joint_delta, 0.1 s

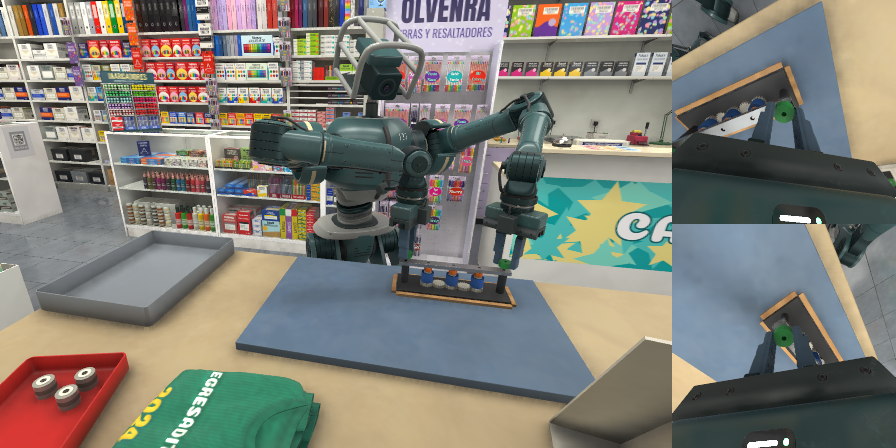R joints 105 28 -102 109 -79 82 -137, 402 -72 111, 1 0 -100, -58 81 -1, 24. L joints 117 20 -126 83 -60 70 162, 517 112 111, 0 0 -100, 93 37 0, 26. Torso joints 365. Base. Camera 1043 -482 454, -88 32 -35, 34 94 1

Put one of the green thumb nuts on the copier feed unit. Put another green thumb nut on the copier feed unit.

R493500496500493494500494 L495499498500496494501494 B500500500
